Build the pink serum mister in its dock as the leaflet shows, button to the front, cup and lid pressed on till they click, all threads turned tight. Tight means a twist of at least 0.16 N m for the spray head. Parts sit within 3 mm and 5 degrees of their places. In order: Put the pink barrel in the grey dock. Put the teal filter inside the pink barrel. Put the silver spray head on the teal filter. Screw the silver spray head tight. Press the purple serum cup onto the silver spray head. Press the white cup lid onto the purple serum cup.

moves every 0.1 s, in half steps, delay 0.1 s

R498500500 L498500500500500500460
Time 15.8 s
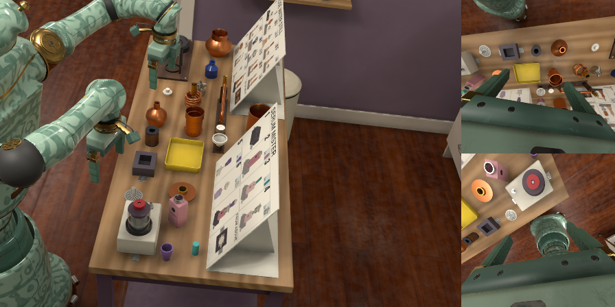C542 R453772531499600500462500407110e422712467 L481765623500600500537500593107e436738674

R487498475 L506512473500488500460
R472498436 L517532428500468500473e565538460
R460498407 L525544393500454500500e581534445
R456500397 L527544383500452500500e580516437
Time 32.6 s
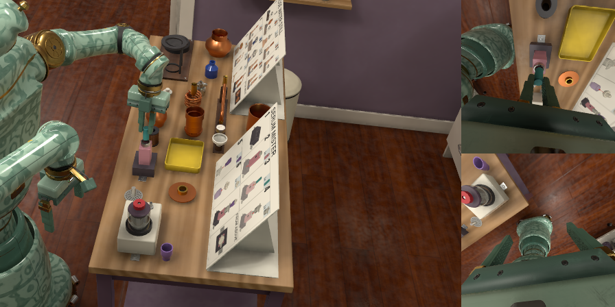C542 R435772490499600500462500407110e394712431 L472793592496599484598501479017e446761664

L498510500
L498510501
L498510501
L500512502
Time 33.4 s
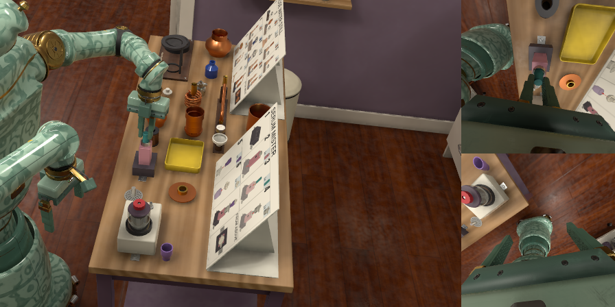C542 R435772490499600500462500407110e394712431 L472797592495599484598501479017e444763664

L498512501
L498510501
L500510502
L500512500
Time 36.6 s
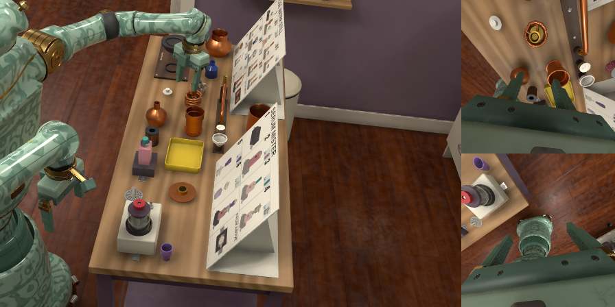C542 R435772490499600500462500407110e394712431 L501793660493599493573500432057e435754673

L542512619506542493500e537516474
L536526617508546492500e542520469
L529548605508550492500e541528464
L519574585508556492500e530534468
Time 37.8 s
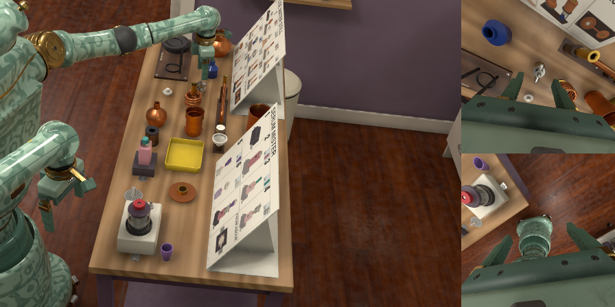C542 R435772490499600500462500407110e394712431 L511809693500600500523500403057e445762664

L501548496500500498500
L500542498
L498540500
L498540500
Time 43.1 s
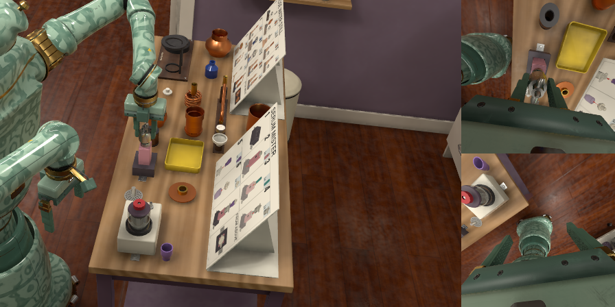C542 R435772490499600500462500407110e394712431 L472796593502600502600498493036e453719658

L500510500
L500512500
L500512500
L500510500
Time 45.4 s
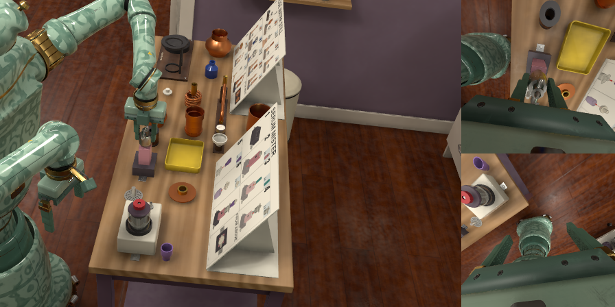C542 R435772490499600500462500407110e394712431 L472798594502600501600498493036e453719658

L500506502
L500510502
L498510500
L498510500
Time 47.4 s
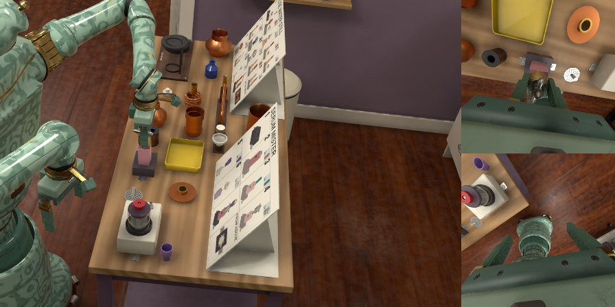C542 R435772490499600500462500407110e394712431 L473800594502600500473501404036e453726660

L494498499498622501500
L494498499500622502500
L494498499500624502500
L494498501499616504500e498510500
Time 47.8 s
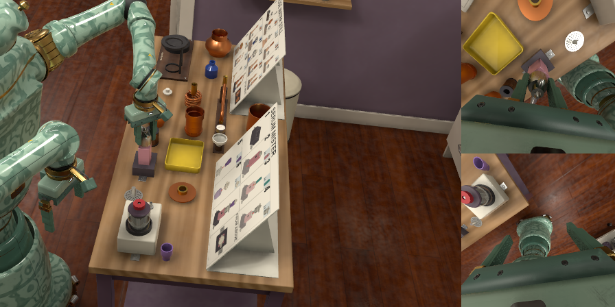C542 R435772490499600500462500407110e394712431 L473800593502600499409502459036e453728661

L496498501499574504500
hold
L496498501501504502500
hold
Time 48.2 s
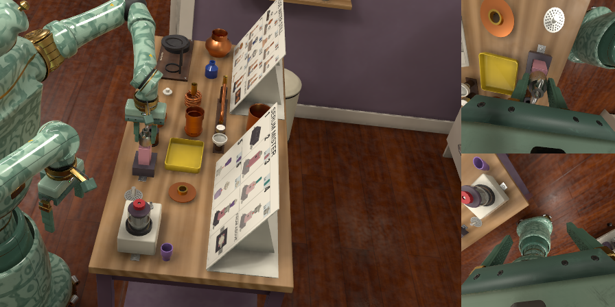C542 R435772490499600500462500407110e394712431 L472800594501600499400501502036e453729661

L498498500500500500500
hold
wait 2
L498498500500500500540
L498498500500500500540
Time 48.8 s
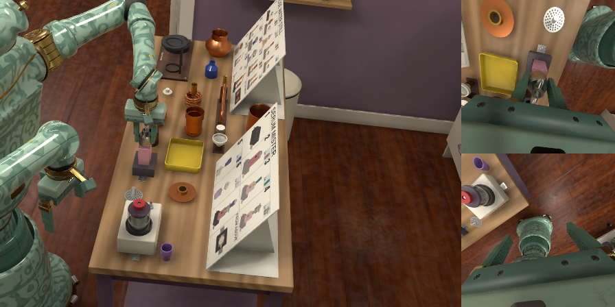C542 R435772490499600500462500407110e394712431 L472800593501600499400501503036e453729661

L500498502500498500538
hold
L500500500500496502500
L498500500500460502500
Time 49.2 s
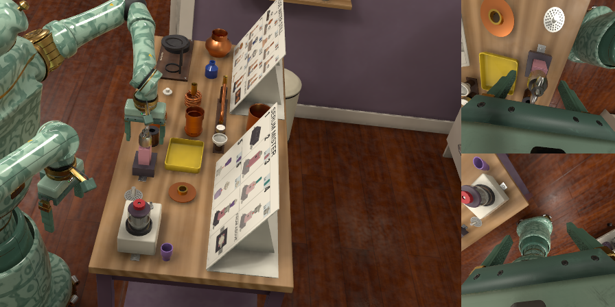C542 R435772490499600500462500407110e394712431 L472800594501600499400501501086e453729661

L496500501500414502500
L498498501500386500500e500494502
L498498501500378500500
L500500502500376500500
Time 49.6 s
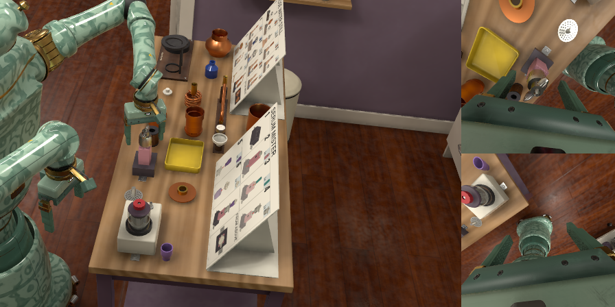C542 R435772490499600500462500407110e394712431 L472800594501600499417500444086e453727661

L500500502500376500500e501492496
L498498501500376500500
L498498501500376500500
L498498501500376500500e501484494
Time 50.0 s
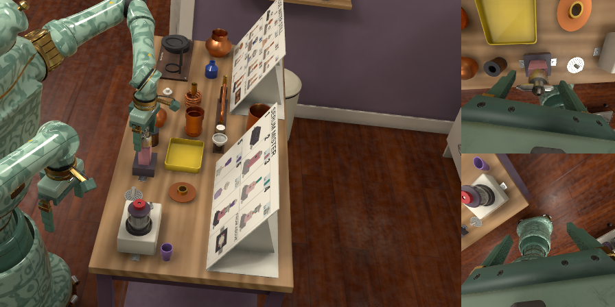C542 R435772490499600500462500407110e394712431 L472800594502600499492499400086e453725660

L498500501500376500500
L498500501502378500500e503486495
L498498500502378500500
L498498500500376498500e505484489
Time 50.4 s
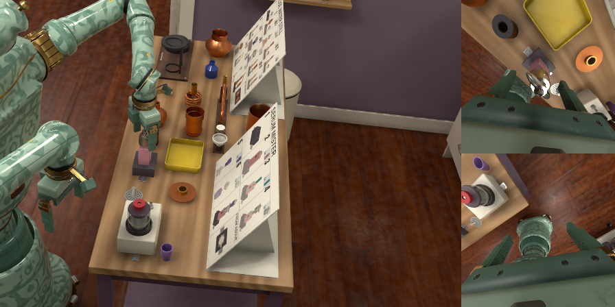C542 R434772490499600500462500407110e394713431 L472800594502600501579499439086e453722659

L498498500500376498500
L498500501500378500500e505484489
L498500500500378500500
L498500500500376500500
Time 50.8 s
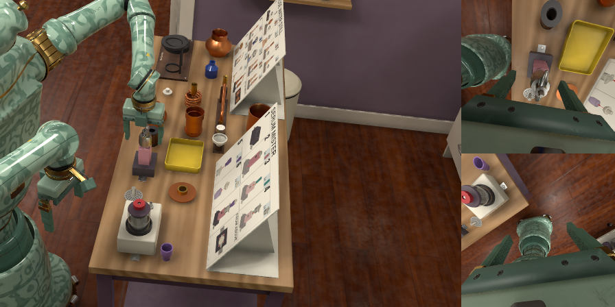C542 R435772490499600500462500407110e394712431 L471800594501600502597498524086e454717657

L498498500500376500500e501478488
L500498498500376500500
L500498498500376498500e501478488
L500498500500376498500
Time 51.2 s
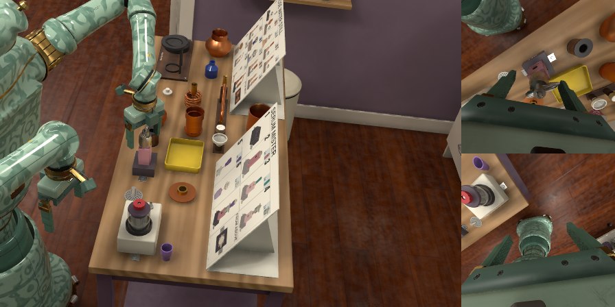C542 R435772490499600500462500407110e394712431 L472800593500600502542498591086e454712654

L500500502500376500500
L500500500500376500500e499474485
L502498500500376498500
L500498500500378498500
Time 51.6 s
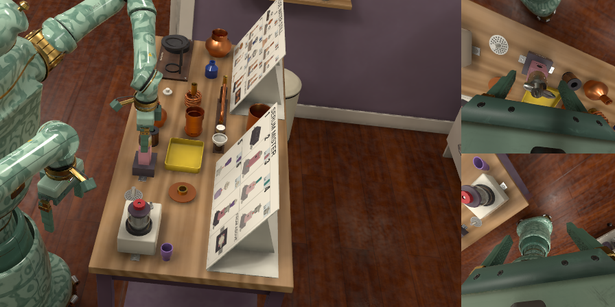C542 R435772490499600500462500407110e394712431 L472800593499600501466498594086e454706650

L500498500499378498500e496472483
L500500500498394500500
L500500502500412500500
L500500502500424500500e496456462
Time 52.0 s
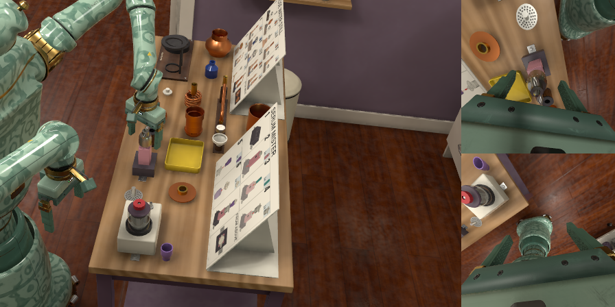C542 R435772490499600500462500407110e394712431 L472800593499600499409500540086e453700647

L500498500500442498500e494438439
L500498500500468498500
Le497482479
hold
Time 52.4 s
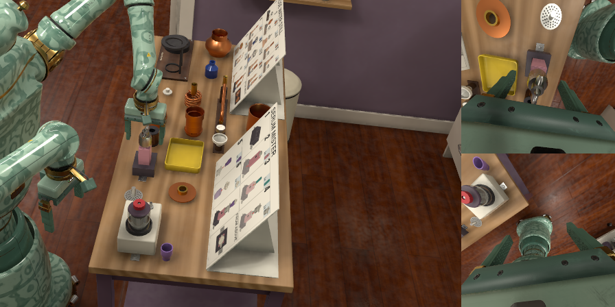C542 R434772490499600500462500407110e394712431 L472800593500600500400500507086e452692638

hold
hold
hold
L500498500500502500460
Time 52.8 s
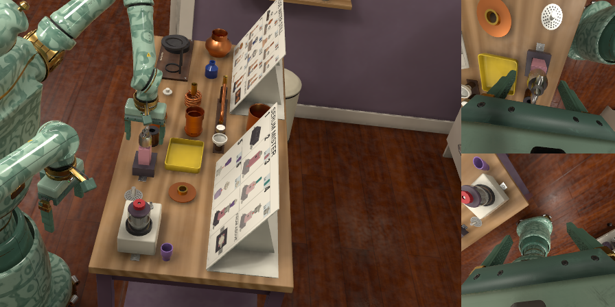C542 R434772490499600500462500407110e394712431 L472800593500600500400500507086e452692638

L500498500500500500460
L498498500500500500460
L498500501500500500460
L498500501500500500490
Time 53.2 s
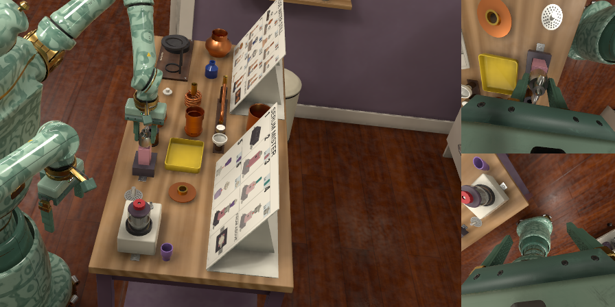C542 R435772490499600500462500407110e394712431 L472800593500600499400500507036e452692638

L498500501500500500490
L498500501500506500490
L498500501500546502500
L498500501501592502500
L496500501501616502500
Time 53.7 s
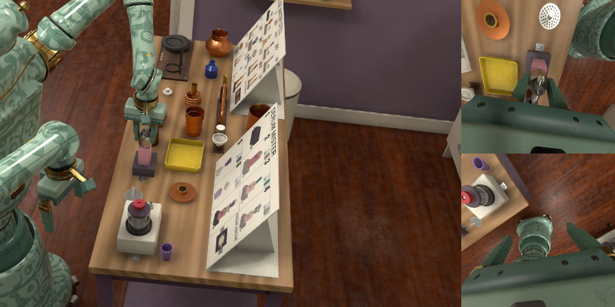C542 R435772490499600500462500407110e394712431 L472800594500600500404500529036e453695641

L496500501500622502500
L494500501499624504500e506546538
L494500501501624504500
L495500503501624502500
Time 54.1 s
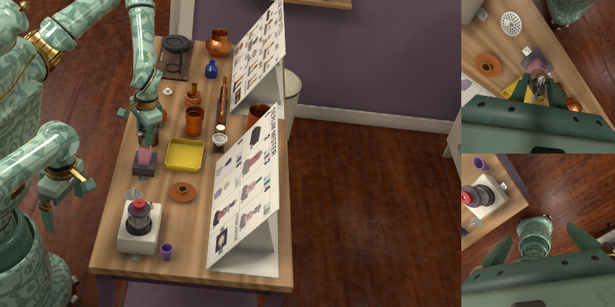C542 R435772490499600500462500407110e394712431 L472800594500600500461500592036e453703648

L497500503501624502500e503536523
L497500503501622502500
L497500503501624502500e502534519
L498500501501624502500
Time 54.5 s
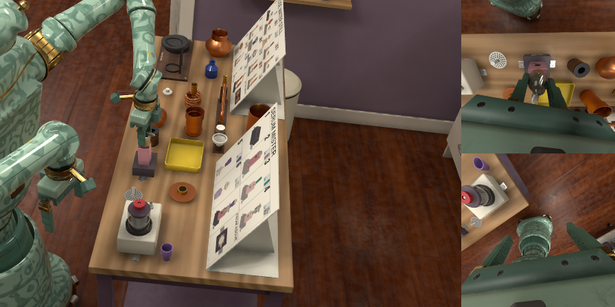C542 R435772490499600500462500407110e394712431 L472800594501600501547498588036e454710653

L500500502501624502500
L500500502501624502500e501532515
L500500502500624502500
L498500500500624502500
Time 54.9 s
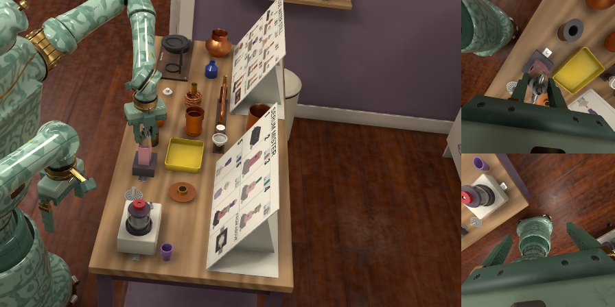C542 R435772490499600500462500407110e394712431 L472800594502600502600498508036e453716656

L498500500500624502500
L499500498500624502500e497522512
L499500498501624502500
L497500497501624502500
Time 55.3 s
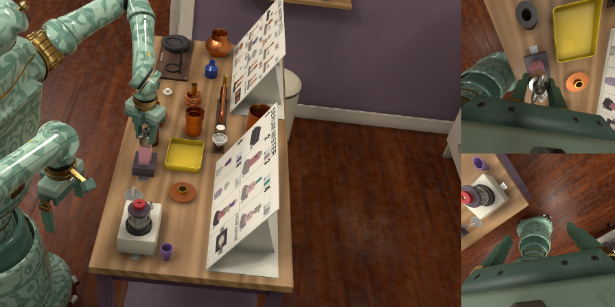C542 R435772490499600500462500407110e394713431 L473800594503600501577498436036e453720658

L496500499501624502500e501522506
L496500499500624502500
L496500499500624502500
L497500497500624502500
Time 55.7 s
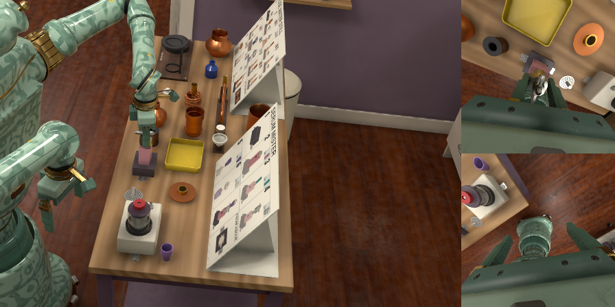C542 R435772491499600500462500407110e394712431 L473800594503600499487500401036e453724660

L497498497501624502500e501512504
L497498497501624502500
L496498499500622502500
L496498499500624502500
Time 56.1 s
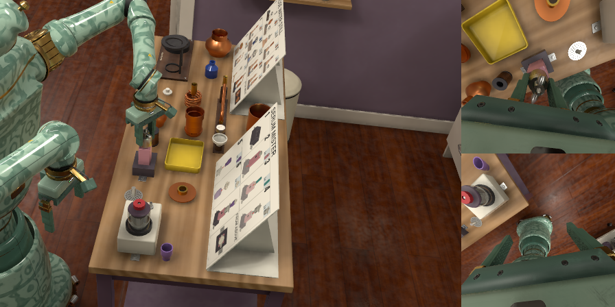C542 R435772490499600500462500407110e394712431 L472800594502600499415501448036e453726660

L496498499500618502500e501514504
L496498499500580502500
L496498499500532502500
hold
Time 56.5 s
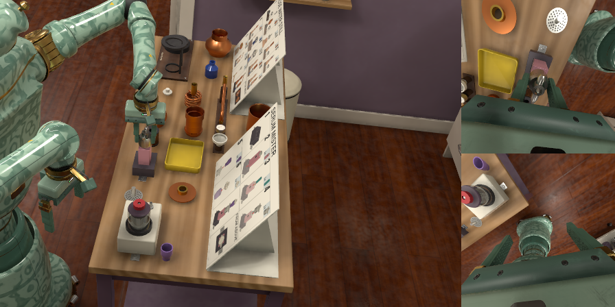C542 R435772490499600500462500407110e394712431 L472800594501600499400501502036e453728661

hold
L496498499500498502540
L496498499500498502540
L498498500500500502532
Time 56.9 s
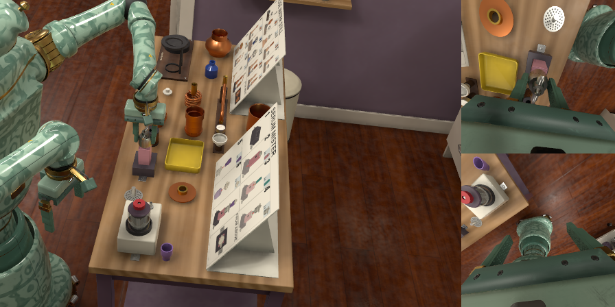C542 R435772490499600500462500407110e394712431 L472800593501600499400501502076e453727660

L500500500
L500500500500494500500
L500500502500454500500
L500498502500408500500
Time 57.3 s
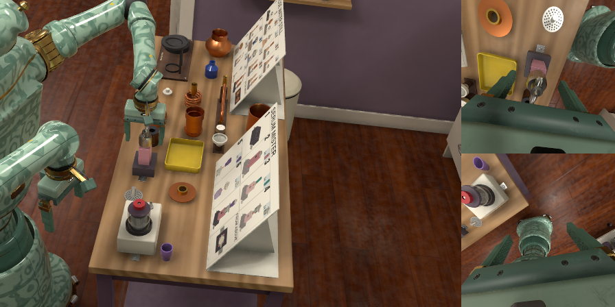C542 R435772490499600500462500407110e394712431 L472800593500600499400500498086e453727660

L500498502500382500500e498490500
L500498500500378500500
L500500502500376500500e501496496
L500500502500376498500
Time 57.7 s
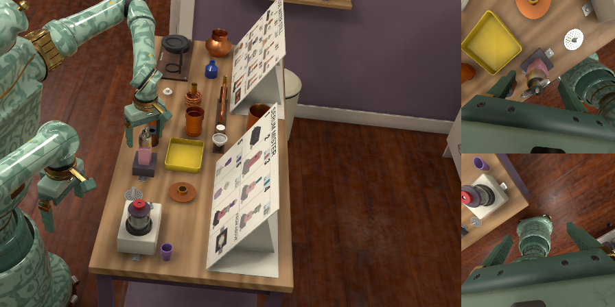C542 R435772490499600500462500407110e394712431 L472800594501600499433500425086e453725660

L498500501500376498500
L498498500500376498500e501482496
L498498500500376500500
L500500502500376500500e504488491
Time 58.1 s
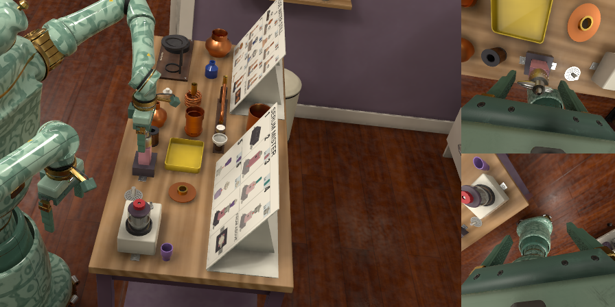C542 R434772490499600500462500407110e394713431 L472800594502600500517499401086e453722659

L500498502500376500500
L498498501500376500500
L498500501500376500500e503480488
L498500500500376500500
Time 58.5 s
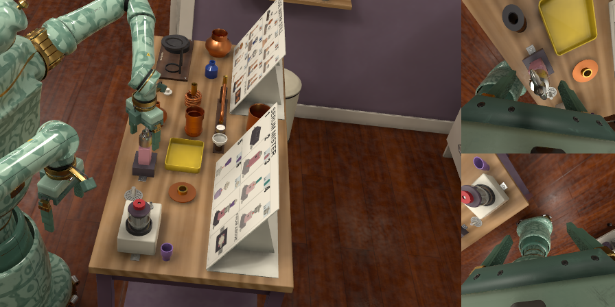C542 R435772490499600500462500407110e394712431 L472800594502600501592498461086e454718657

L498500500500376500500e503478486
L498496500500376498500
L498498500500378498500e504478484
L500498500500378500500
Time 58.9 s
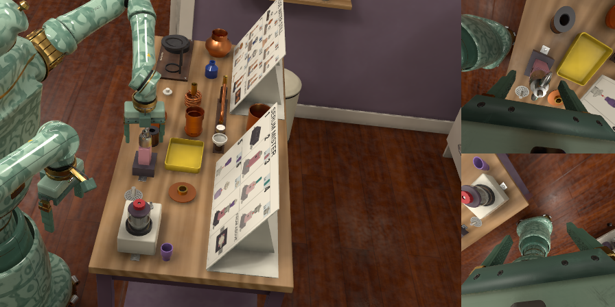C542 R434772490499600500462500407110e394712431 L472800594502600502588498547086e454713654

L500500500500376500500
L500500500500376500500e500472484
L500498500500376500500
L500498500500376500500e498472483
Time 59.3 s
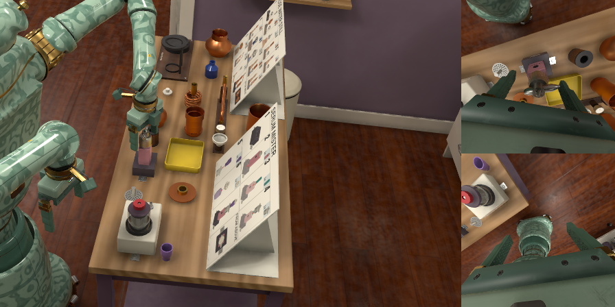C542 R435772490499600500462500407110e394712431 L472801594499600502519498598086e454707650

L500498500500376498500
L498500500500376498500
L498500500500378498500e495464476
L500498500499376498500
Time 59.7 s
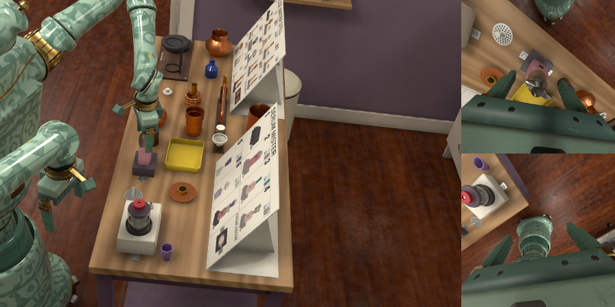C542 R435772490499600500462500407110e394712431 L472800593499600501445499583086e454700645

L500498502500376498500
L500498500500384500500
L500498500500422500500
hold
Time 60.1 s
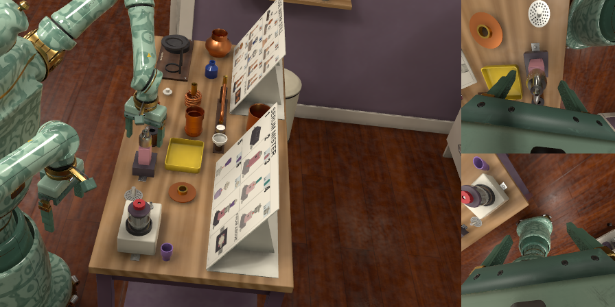C542 R434772490499600500462500407110e394712431 L472800593499600500401499514086e453692638

L500500502500494500500
hold
hold
L498500500500502498460
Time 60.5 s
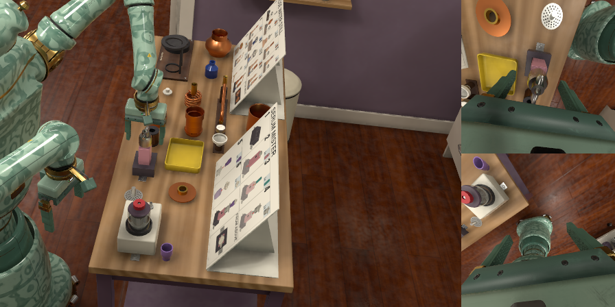C542 R435772490499600500462500407110e394712431 L472800594499600500400499507086e453692637

L498500500500502500460
L498498500500500500460
L500498500500500500460
L500498500500500500460
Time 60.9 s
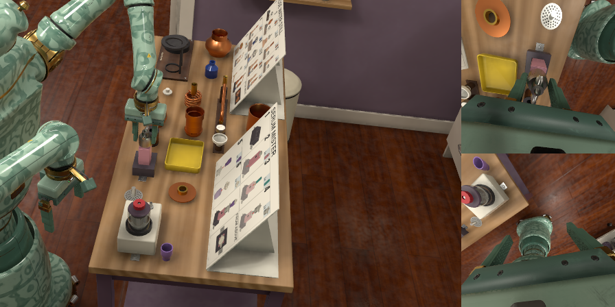C542 R435772490499600500462500407110e394712431 L472800593500600500400500507036e453692637

hold
L498500500500506500500
L498500500500544500500
L496500501500590500500e503534540
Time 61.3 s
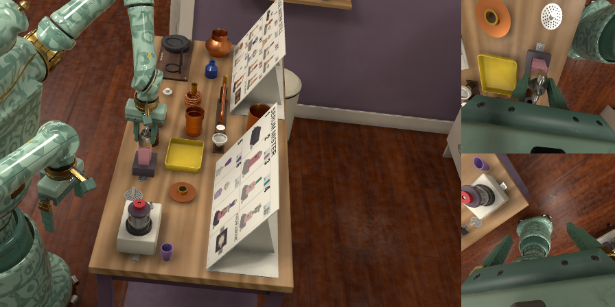C542 R435772490499600500462500407110e394712431 L472800593500600500401500512036e453693638

L496500501500618502500
L496500501499624504500
L496500501499624504500
L496500501500624502500e503540531
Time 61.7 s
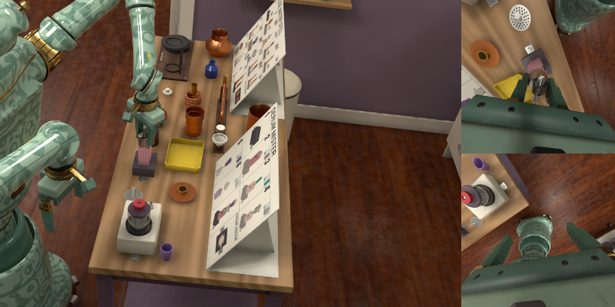C542 R435772490499600500462500407110e394712431 L472800594500600501451499587036e453701646

L496500501501624502500
L496500501501624502500e505538524
L498500501501624502500
L498500501500622502500
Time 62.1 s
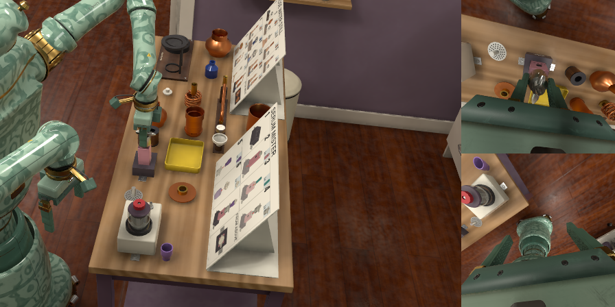C542 R435772490499600500462500407110e394712431 L472800594500600502526498596036e454708651

L498500501500624502500e500534518
L498500500500624502500
L498500500499624504500
L498500500499622504500e498530516
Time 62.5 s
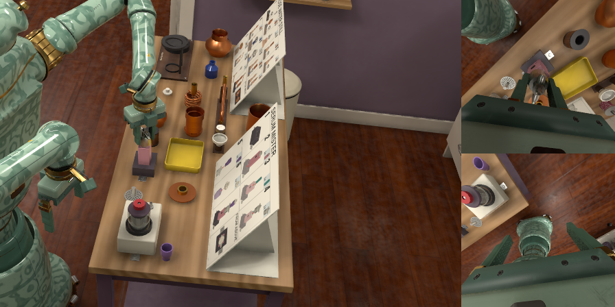C542 R435772490499600500462500407110e394712431 L472801594502600502592497540036e454714655

L496500499500622502500
L496500499500624502500
L496500499500624502500e498524510
L496498499499624504500
